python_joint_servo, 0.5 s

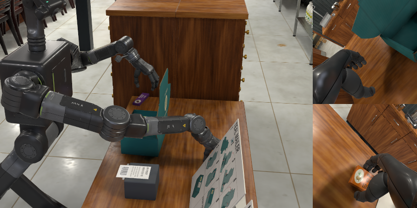R joints 73 -1 -79 32 54 -46 27, 689 -6 19, 0 0 -100, 97 24 0, 69, tips 15 5 124, 21 90 126, 4 89 125, -13 89 121, -27 88 110. L joints -24 58 41 130 68 -78 0, 334 418 150, 2 8 -100, -97 26 0, 65, tips 15 -7 124, 21 -86 125, 4 -86 125, -13 -87 121, -27 -89 109. Torso joints 295. Base. Camera 653 -1389 929, -13 89 -43, 99 14 0
right.servo_j([1.282, -0.024, -1.379, 0.561, 0.947, -0.799, 0.475])
right.gripper.move(0.069)
right.move_thumb(0.015, 0.005, 0.124)
right.move_index(0.021, 0.090, 0.126)
right.move_middle(0.004, 0.089, 0.125)
right.move_ring(-0.013, 0.089, 0.121)
right.move_little(-0.027, 0.088, 0.110)
left.servo_j([-0.423, 1.017, 0.714, 2.263, 1.181, -1.365, 0.008])
left.gripper.move(0.065)
left.move_thumb(0.015, -0.007, 0.124)
left.move_index(0.021, -0.086, 0.125)
left.move_middle(0.004, -0.086, 0.125)
left.move_ring(-0.013, -0.087, 0.121)
left.move_little(-0.027, -0.089, 0.109)
torso.move(0.295)
base.move(0.000, 0.000, 0.000)

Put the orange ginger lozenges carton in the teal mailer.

right.servo_j([1.278, -0.028, -1.378, 0.552, 0.946, -0.791, 0.472])
right.gripper.move(0.053)
right.move_thumb(0.015, 0.013, 0.124)
right.move_index(0.021, 0.082, 0.126)
right.move_middle(0.004, 0.080, 0.125)
right.move_ring(-0.013, 0.080, 0.121)
right.move_little(-0.027, 0.080, 0.109)
left.move_thumb(0.015, -0.006, 0.124)
left.move_middle(0.004, -0.087, 0.125)
